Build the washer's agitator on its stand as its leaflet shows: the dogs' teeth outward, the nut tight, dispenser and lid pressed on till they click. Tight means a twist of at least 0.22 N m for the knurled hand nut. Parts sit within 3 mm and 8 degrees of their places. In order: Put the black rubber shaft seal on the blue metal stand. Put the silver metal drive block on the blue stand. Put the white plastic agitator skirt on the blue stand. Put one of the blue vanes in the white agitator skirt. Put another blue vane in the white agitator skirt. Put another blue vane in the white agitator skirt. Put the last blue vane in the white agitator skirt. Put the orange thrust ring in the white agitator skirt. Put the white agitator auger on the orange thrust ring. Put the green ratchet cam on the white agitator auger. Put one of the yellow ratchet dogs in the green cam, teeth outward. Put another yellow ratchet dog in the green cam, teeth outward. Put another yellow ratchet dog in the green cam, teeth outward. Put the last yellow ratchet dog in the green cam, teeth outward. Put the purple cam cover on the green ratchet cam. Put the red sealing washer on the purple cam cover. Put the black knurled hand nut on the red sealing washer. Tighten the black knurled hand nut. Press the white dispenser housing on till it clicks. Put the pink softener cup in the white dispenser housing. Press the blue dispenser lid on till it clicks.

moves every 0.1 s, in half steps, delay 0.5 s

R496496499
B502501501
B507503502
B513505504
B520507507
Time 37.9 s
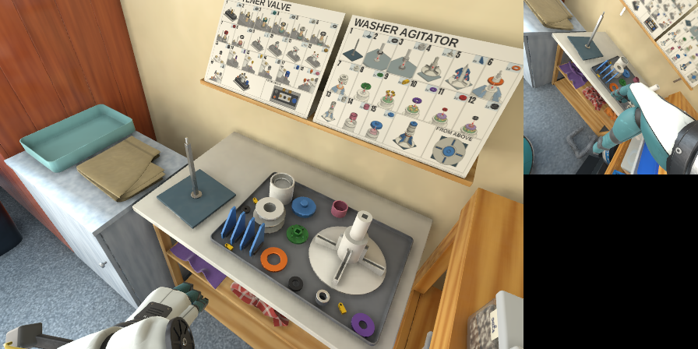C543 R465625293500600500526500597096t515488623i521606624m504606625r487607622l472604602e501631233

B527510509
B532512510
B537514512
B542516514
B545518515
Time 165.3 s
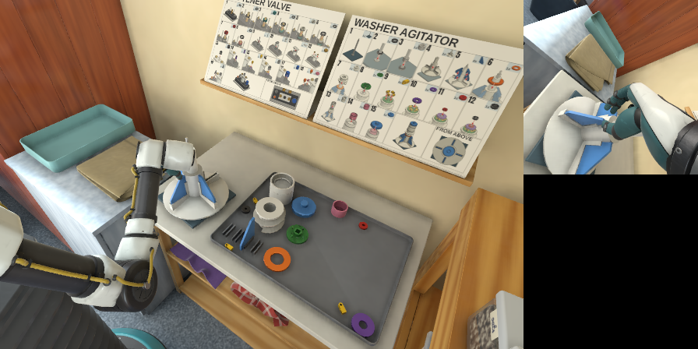C543 R435658422513594531426488566021t515529624i524565625m506565626r490541566l479539560e435637318

R508498471497536503500
R510498470495538505500
R513498472495538505500
R513498473497536505500
R515498473497536505500
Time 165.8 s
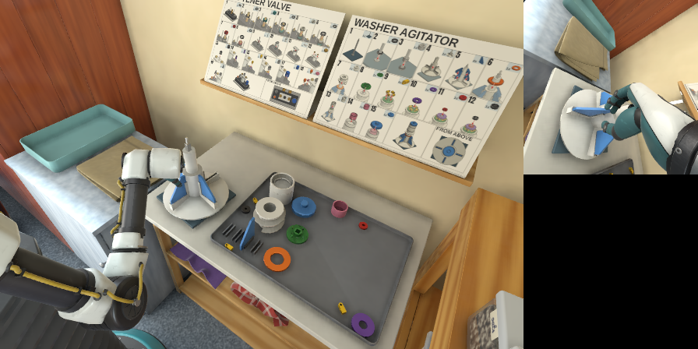C543 R438658415518596523449489585022t515528624i524565625m506565626r490541566l479539560e431640311

R517498472497538505500
R518500476497536505500
R521502478497536505500
R524500481499536504500
R527500484499538504500
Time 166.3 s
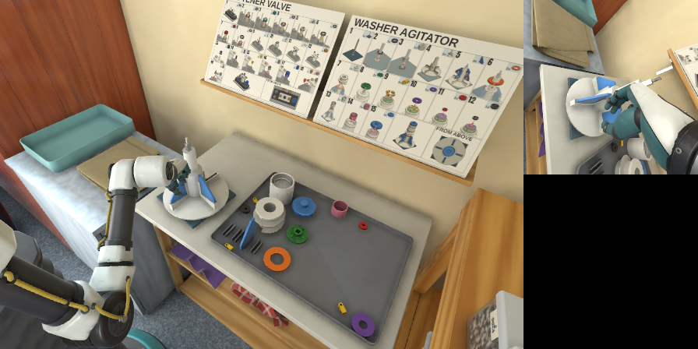C543 R441658407519597513481490598022t515528624i524565625m506565626r490541566l479539560e426642304

R529502486500538506500
R528502488500536506500
R528502490499536504500
R529502492501536504500
R531504493502536506500
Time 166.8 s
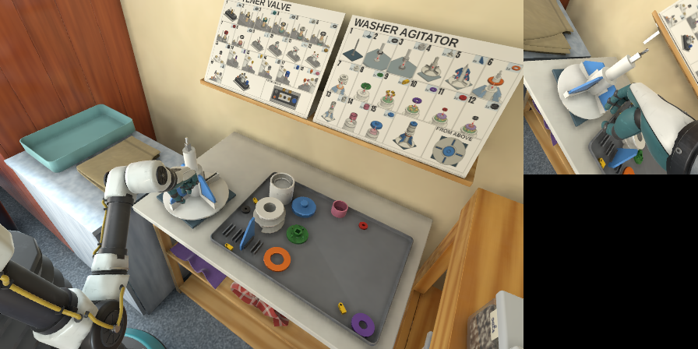C543 R447659400517598506516492598022t515528624i524565625m506565626r490541566l479539560e424643301

R531504493502538506500
R532502495504538505500
R530502496503536503500
R530504496503536503500
R530504496504536505500
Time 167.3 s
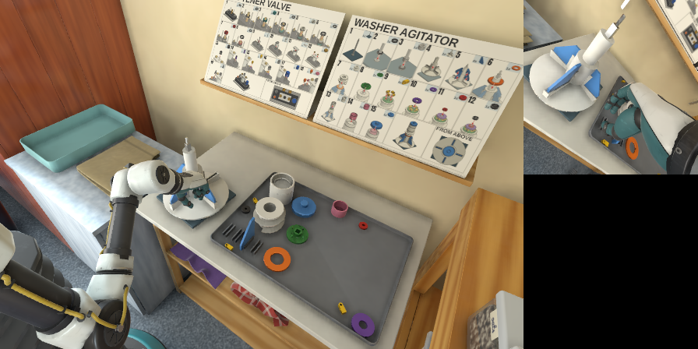C543 R455660396512599501549493587022t515528624i524565625m506565626r490541566l479539560e426642301

R532504495504536505500
R532504495503538503500
R530504496503538503500
R530502496505536503500
R529502494505536503500
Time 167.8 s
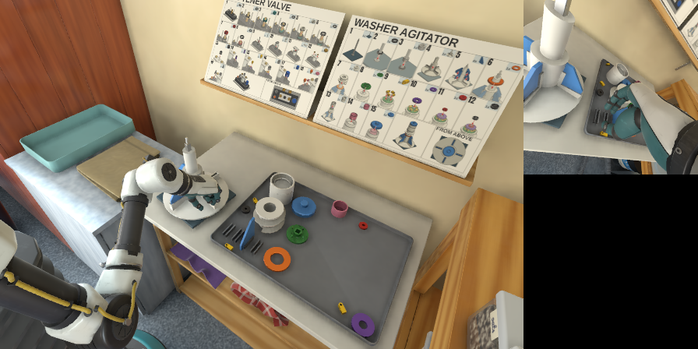C543 R464662395507600501576495565022t515528624i524565625m506565626r490541566l479539560e430641303

R529504494505536503500
R529504494505536503500
R529504494504536501500
R530504496506538500500
R530504496506538500500
